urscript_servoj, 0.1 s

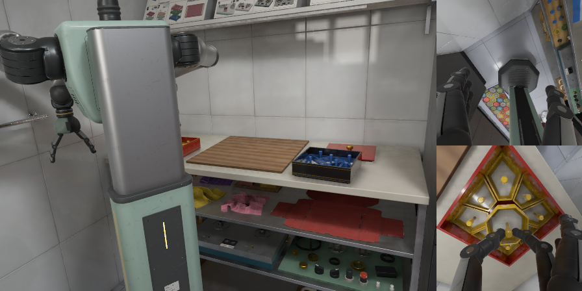R joints 86 50 -99 73 -73 5 37, 597 -377 119, 3 10 -99, 22 97 11, 9, tips 0 -15 145, 23 88 140, 0 12 147, -23 89 139. L joints 114 28 -127 133 -58 -1 -85, 372 135 166, 0 0 -100, -4 -100 0, 126, tips 0 76 145, 23 -74 147, 0 -74 147, -23 -74 147. Torso joints 782. Base. Camera -961 277 495, 82 -50 -27, -53 -84 -7
servoj([1.4934, 0.8669, -1.7310, 1.2738, -1.2758, 0.0950, 0.6443]) # right
rq_move(236) # right
set_thumb([0.000, -0.015, 0.145]) # right
set_index([0.023, 0.088, 0.140]) # right
set_middle([0.000, 0.012, 0.147]) # right
set_ring([-0.023, 0.089, 0.139]) # right
servoj([1.9817, 0.4853, -2.2120, 2.3150, -1.0081, -0.0181, -1.4757]) # left
rq_move(0) # left
set_thumb([0.000, 0.076, 0.145]) # left
set_index([0.023, -0.074, 0.147]) # left
set_middle([0.000, -0.074, 0.147]) # left
set_ring([-0.023, -0.074, 0.147]) # left
set_torso([0.782])
set_base([0.000, 0.000, 0.0000])

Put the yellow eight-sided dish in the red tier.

servoj([1.4669, 0.8615, -1.7334, 1.2671, -1.2501, 0.0761, 0.6511]) # right
rq_move(255) # right
set_thumb([0.000, -0.010, 0.144]) # right
set_middle([0.000, 0.004, 0.143]) # right
set_base([0.000, 0.000, -0.0001])
